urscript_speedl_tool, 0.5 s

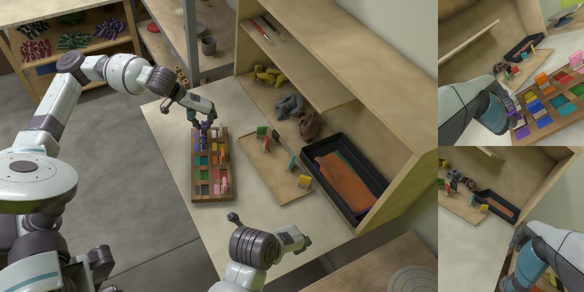R 167 939 339, 0 100 0, 90 0 43, 74, tips 21 10 153, 30 105 154, 5 106 155. L -67 1001 863, 5 100 1, -99 5 -9, 8, tips 21 -43 153, 30 -70 155, 6 -72 154. Base. Camera 1088, 0 80 61, 100 0 0

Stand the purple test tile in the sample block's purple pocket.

speedl(in_tool([0.000, 0.000, 0.000, 0.00, 0.00, 0.00]), a=5) # right
rq_move(95) # right
set_thumb([0.000, 0.000, 0.000]) # right
set_index([0.000, 0.000, 0.000]) # right
set_middle([0.000, 0.000, 0.000]) # right
speedl(in_tool([0.000, -0.001, 0.008, 0.00, 0.00, -0.05]), a=5) # left
rq_move(255) # left
set_thumb([0.000, 0.000, 0.000]) # left
set_index([0.000, 0.000, 0.000]) # left
set_middle([0.000, 0.000, 0.000]) # left
set_base([0.000, 0.000, 0.000])
